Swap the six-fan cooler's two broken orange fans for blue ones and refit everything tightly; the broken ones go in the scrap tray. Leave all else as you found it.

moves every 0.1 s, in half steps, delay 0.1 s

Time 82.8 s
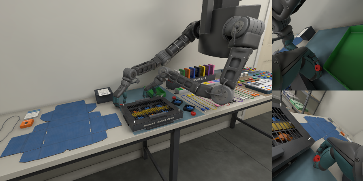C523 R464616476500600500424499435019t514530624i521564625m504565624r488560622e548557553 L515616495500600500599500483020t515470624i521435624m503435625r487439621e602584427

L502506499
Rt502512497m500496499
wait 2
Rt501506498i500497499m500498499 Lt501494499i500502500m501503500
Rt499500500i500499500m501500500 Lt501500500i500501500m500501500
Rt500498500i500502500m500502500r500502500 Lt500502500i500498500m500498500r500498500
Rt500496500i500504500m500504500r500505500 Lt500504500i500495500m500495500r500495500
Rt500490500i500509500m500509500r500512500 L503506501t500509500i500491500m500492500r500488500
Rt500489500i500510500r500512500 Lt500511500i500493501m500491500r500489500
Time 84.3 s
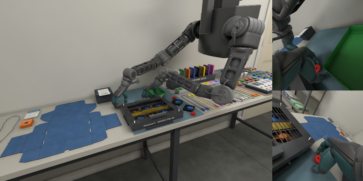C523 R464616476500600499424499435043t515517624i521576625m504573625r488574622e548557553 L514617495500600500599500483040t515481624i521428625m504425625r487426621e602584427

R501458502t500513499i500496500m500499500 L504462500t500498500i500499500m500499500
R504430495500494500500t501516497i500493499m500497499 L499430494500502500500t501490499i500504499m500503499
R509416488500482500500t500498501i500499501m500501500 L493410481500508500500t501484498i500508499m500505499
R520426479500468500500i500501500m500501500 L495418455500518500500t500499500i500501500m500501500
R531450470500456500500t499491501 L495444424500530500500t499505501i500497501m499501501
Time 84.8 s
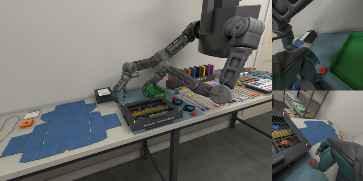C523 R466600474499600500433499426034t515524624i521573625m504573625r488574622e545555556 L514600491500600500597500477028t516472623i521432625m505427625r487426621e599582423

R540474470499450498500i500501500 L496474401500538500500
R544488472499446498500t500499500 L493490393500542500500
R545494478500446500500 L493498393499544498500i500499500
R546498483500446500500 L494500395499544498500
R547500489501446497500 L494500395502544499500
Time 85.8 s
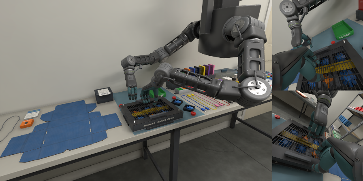C523 R489596467500600500520500402038t515521625i521574625m504573625r488574622e543551553 L511596438500600500556500417037t515479625i521427626m504427626r487426621e605561384

R520500507499476498500 L496500417500536500500
R509500504502490499500 L495500440500526500500
R501500502502498499500 L499502466499516498500
L499502487
R500500500500500500500 L501500497
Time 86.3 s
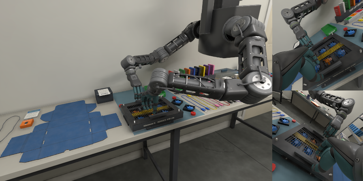C523 R493596468500600500535500406038t515521625i521574625m504573625r488574622e543551552 L510596421500600501534500406037t515479625i521427626m504427626r487426621e602557382

hold
hold
hold
B499499500
B491497500
B478495500
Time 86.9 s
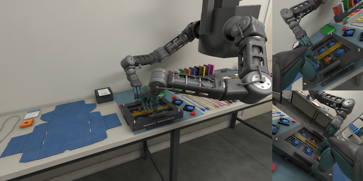C523 R493595468500600500535500406038t515521625i521574625m504573625r488574622e544551553 L511596421500600500535500406037t515479625i521427626m504427626r487426621e604557382

L506504503500500500500 B470494500
B473494500
L500500500 B486497500
hold
hold
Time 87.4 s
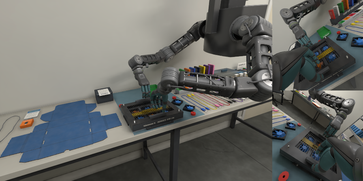C523 R505596473500600500535500406038t515521625i521574625m504573625r488574622e554551557 L522597426500600500534500406037t515479625i521427626m504427626r487426621e614557386

hold
hold
hold
hold
R497514499t500506500i500495500m500495500r500495500 L497516499t500494500i500506500m500506500r500505500
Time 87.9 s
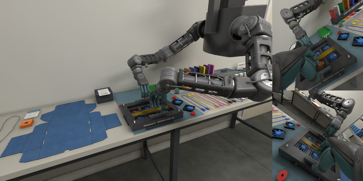C523 R503596472500600500535500406038t515521625i521574625m504573625r488574622e554551556 L521596425500600500535500406037t515479625i521427626m504427626r487426621e613557385

R497532502 L498532504
R498540501t500505500i500495500m500495500r500495500 L499540503i500506500m500506500r500505500
R498534501500502500500t500505500i500495500m500495500r500495500 L500534500t500495500i500506500m500506500r500505500
R500524500t500505500i500495500m500495500r500495500 L499526498t500495500i500506500m500506500r500505500
R500514500t500505500i500494500m500495500r500495500 L500514500t500495500i500506500m500506500r500505500
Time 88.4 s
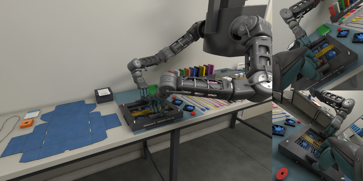C523 R502603472500600500534500406023t515528625i521566626m504566625r488566622e555552555 L520604425500600500535500406021t515472625i521435626m504436626r487433621e613559387

R500506500t500505500i500494500m500495500r500495500 L501506502t500495500i500506500m500506500r500505500
Rt500505500i500494500m500495500r500495500 Lt500495500i500506500m500506500r500505500
Rt500505500i500494500m500495500r500495500 L500500500t500495500i500507500m500506500r500505500
Rt500505500i500494500m500495500r500495500 Lt500500499i500507499m500502499r500505500
Rt500506500i500499500m500500499r500499500 Lt500493498i500504498m501503498r500509500
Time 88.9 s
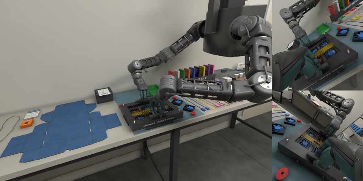C523 R503604472500600500534500406009t515534625i521559626m504559626r487559622e555552554 L520605425500600500535500406009t515468625i521444627m503443626r487442621e613560387

Rt500510496i500494497m500497498r500498499 Lt502483494i499509496m501505497
Rt502519492i499488495m500495497r500496498 Lt503474490i499513494m501507497r501504499
Rt503525488i499483493m501491496 Lt503472489i499514494m500507497r502506497
R500496500 L500494500500500500500r502507497
R501490502t503524490 L500488500r501506497
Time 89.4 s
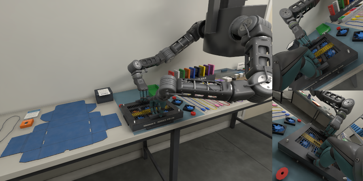C523 R503604472500600500534500406006t515537624i521558625m505558625r487559622e555552554 L520605425500600500534500406007t515466624i521445625m504444625r487444622e613560387

R500480500m500493497 L499480498
R498476501 L499476498t503474489
R497470499 L499470498
R498470501 L500468500
R498478501 L499478498
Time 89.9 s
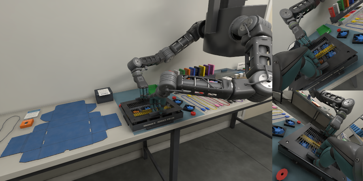C523 R503598472500600500534500406006t516536624i522558625m504558625r487558622e554551556 L520598425500600500534500406006t515466624i522444626m504444625r487444622e613558386

hold
hold
L500500500
hold
B496499500
B488497500
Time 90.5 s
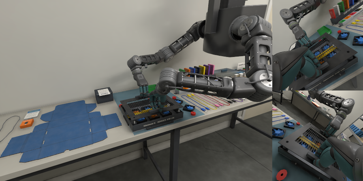C523 R503597472500600500534500406006t516536624i522558625m504558625r487558622e554551556 L520597425500600500534500406006t515465624i522444626m504444625r487444622e613558386

B478495500
B469493500
R505502501 B460491500
Rr501495498 B453489500
B447488500
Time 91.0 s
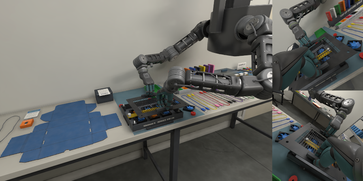C523 R517597477500600500534500406006t516536624i522558625m504558625r487558622e571551562 L535597430500600500534500406006t515465624i522444626m504444625r487444622e630558393

B442487500
B437486500
B434485500
B432484500
B431484500
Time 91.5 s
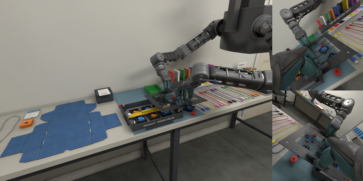C523 R552597490500600500534500406006t516536624i522558625m504558625r487558621e604551574 L570597444500600500534500406006t515465624i522444626m504444625r487444622e662558404

B431485500
B433485500
Lt503475490r501507497 B437486500
B441487500
B446487500
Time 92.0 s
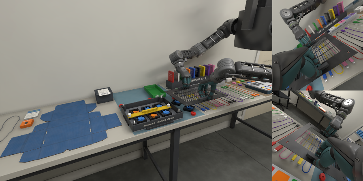C523 R583597501500600500534500406006t516536624i522558625m504558625r487558621e637551586 L601598455500600500534500406006t515466624i522444626m504444625r487444622e696558416

B451489500
B458491500
B467492500
B476494500
B484497500
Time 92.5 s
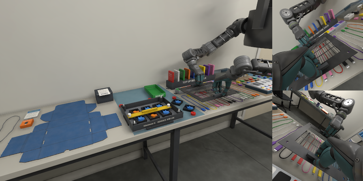C523 R606597510500600500534500406006t516536624i522558625m504558625r487558621e657551594 L624598463500600500534500406006t515466624i522444626m504444625r487444622e716558424

hold
Lt502475490r501508496
hold
hold
hold
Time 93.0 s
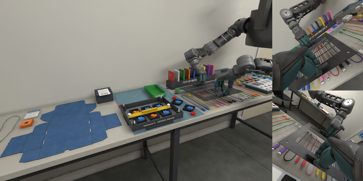C523 R607597510500600500534500406006t516536624i522558625m504558625r487558621e659551594 L625597464500600500534500406006t515466624i522444626m504444625r487444622e717558424

hold
hold
hold
R509516488 L509516488500500500500
R515534475 L515534475
